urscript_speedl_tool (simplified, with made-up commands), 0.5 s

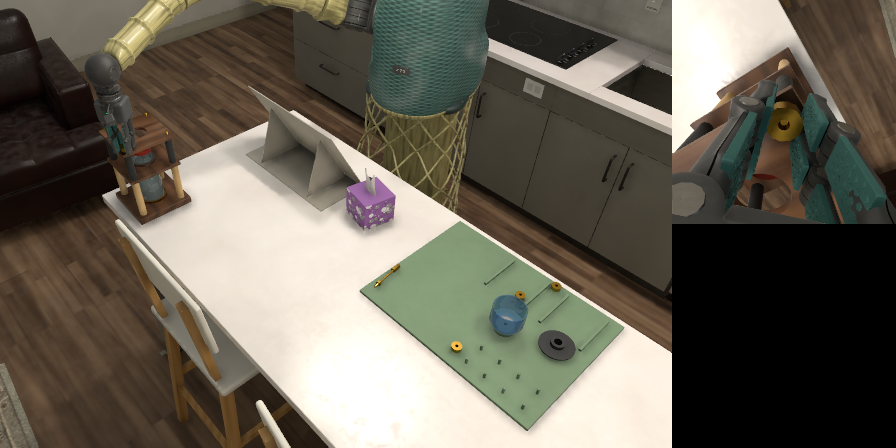R -599 962 1384, 0 100 0, -99 0 12, 23. Base. Camera 1250, 0 67 74, 100 -1 0

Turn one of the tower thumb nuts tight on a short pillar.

speedl(in_tool([0.001, 0.000, 0.001, 0.00, 0.00, -0.07]), a=5)
rq_move(175)
set_base([0.000, 0.000, 0.000])
